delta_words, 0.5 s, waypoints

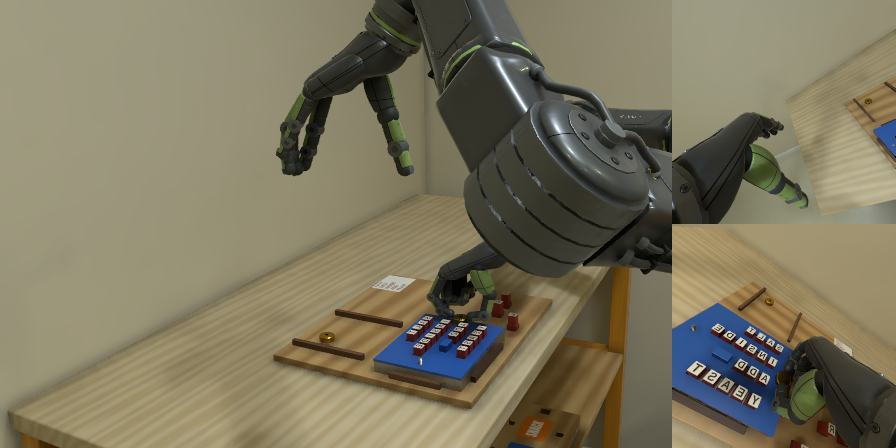R 175 476 1062, -7 99 -11, -87 -1 49, 10, tips 17 29 107, 18 64 107, 7 43 69, -10 41 62, -21 40 56. L 9 146 744, 0 100 0, 91 0 -41, 96, tips 15 12 123, 21 -106 124, 4 -106 125, -13 -107 122, -28 -104 102. Base. Camera 515, -1 27 96, 100 5 0

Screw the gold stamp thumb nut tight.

R right 0 tipnear 3 cw 47 tipright 6 close 10t501504498i500496498m500501497r499501498l500500498 L near 1 tipaway 0 B500500500
